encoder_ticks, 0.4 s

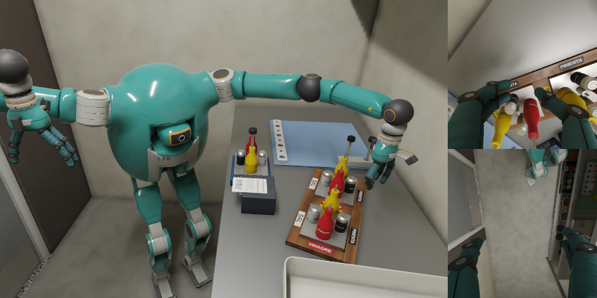R joints 116 126 -59 130 126 -107 -22, 271 -387 285, 0 0 -100, 50 87 0, 126, tips 0 -75 146, 12 74 147, -12 74 147. L joints 104 68 -73 45 -87 95 -79, 621 472 137, -1 3 -100, 17 -98 -3, 38, tips 0 28 146, 12 -27 147, -12 -27 147. Torso joints 410. Base. Camera 1045 -288 707, -75 41 -53, 48 88 0
3371,3478,1374,3524,3487,827,1800,126,0,-75,146,12,74,147,-12,74,147,3236,2824,1219,2561,1055,3129,1145,38,0,28,146,12,-27,147,-12,-27,147,410,0,0,2048

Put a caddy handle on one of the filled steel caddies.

3371,3478,1374,3524,3487,827,1801,126,0,-75,146,12,74,147,-12,74,147,3223,2891,1224,2471,1063,3151,1347,38,0,28,146,12,-27,147,-12,-27,147,410,0,0,2048
